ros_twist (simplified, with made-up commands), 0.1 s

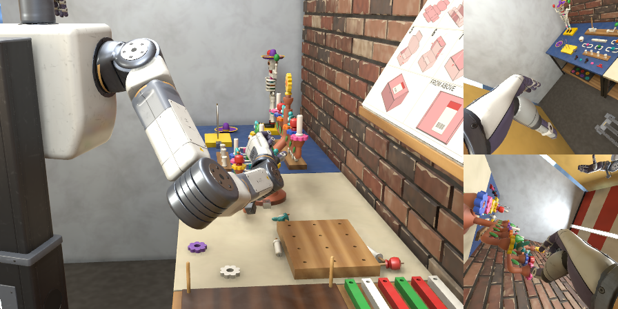R 394 -450 233, 92 -40 -4, 38 84 38, 24, tips 15 20 125, 15 74 126, 6 43 74, -10 40 66, -21 39 60. L 549 299 587, 0 0 -100, -100 0 0, 96, tips 15 12 123, 21 -106 124, 4 -106 125, -13 -107 122, -28 -104 102. Base. Camera -920 -696 601, 93 26 -28, 27 -96 -1

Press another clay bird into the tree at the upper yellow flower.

right_twist: {linear: {x: 0.053, y: 0.021, z: 0.020}, angular: {x: 0.47, y: 0.78, z: -0.47}}
right_gripper: {position: 0.024}
right_thumb: {thumb_x: 0.000, thumb_y: 0.000, thumb_z: 0.000}
right_index: {index_x: 0.000, index_y: 0.000, index_z: 0.000}
right_middle: {middle_x: 0.000, middle_y: 0.000, middle_z: 0.000}
right_ring: {ring_x: 0.000, ring_y: 0.000, ring_z: 0.000}
right_little: {little_x: 0.000, little_y: 0.000, little_z: 0.000}
left_twist: {linear: {x: 0.000, y: 0.000, z: 0.000}, angular: {x: 0.00, y: 0.00, z: 0.00}}
left_gripper: {position: 0.096}
left_thumb: {thumb_x: 0.000, thumb_y: 0.000, thumb_z: 0.000}
left_index: {index_x: 0.000, index_y: 0.000, index_z: 0.000}
left_middle: {middle_x: 0.000, middle_y: 0.000, middle_z: 0.000}
left_ring: {ring_x: 0.000, ring_y: 0.000, ring_z: 0.000}
left_little: {little_x: 0.000, little_y: 0.000, little_z: 0.000}
cmd_vel: {linear: {x: 0.000, y: 0.000}, angular: {z: 0.00}}
